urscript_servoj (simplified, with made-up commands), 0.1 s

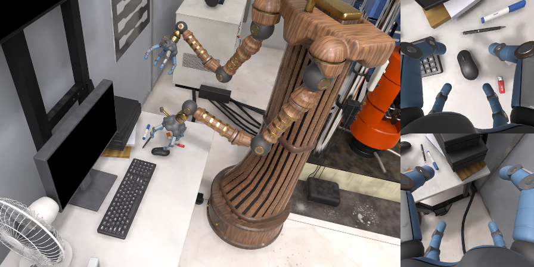R joints 74 22 -14 101 52 -109 64, 520 -669 283, 62 30 -73, -5 -91 -42, 167, tips 0 -94 179, 92 0 179, 0 92 179, -92 0 179. L joints -11 15 -31 96 2 -81 129, 637 -155 123, 40 -24 -88, -12 -97 21, 118, tips 0 69 179, 69 0 179, 0 -69 179, -69 0 179. Torso joints 468. Camera 1068 1127 1407, -34 -66 -67, -92 37 10
right: servoj([1.2862, 0.3830, -0.2403, 1.7631, 0.9126, -1.8948, 1.1251])
right: rq_move(38)
right: set_thumb([0.000, -0.094, 0.179])
right: set_index([0.092, 0.000, 0.179])
right: set_middle([0.000, 0.092, 0.179])
right: set_ring([-0.092, 0.000, 0.179])
left: servoj([-0.1876, 0.2652, -0.5446, 1.6668, 0.0421, -1.4126, 2.2509])
left: rq_move(101)
left: set_thumb([0.000, 0.069, 0.179])
left: set_index([0.069, 0.000, 0.179])
left: set_middle([0.000, -0.069, 0.179])
left: set_ring([-0.069, 0.000, 0.179])
set_torso([0.468])

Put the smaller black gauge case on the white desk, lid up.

right: servoj([1.2502, 0.4247, -0.2572, 1.6752, 0.9653, -1.9071, 1.0508])
right: rq_move(35)
right: set_index([0.094, 0.000, 0.179])
right: set_middle([0.000, 0.094, 0.179])
right: set_ring([-0.094, 0.000, 0.179])
left: servoj([-0.1537, 0.2046, -0.5448, 1.7048, 0.0179, -1.2414, 2.1646])
left: rq_move(99)
left: set_thumb([0.000, 0.070, 0.179])
left: set_index([0.070, 0.000, 0.179])
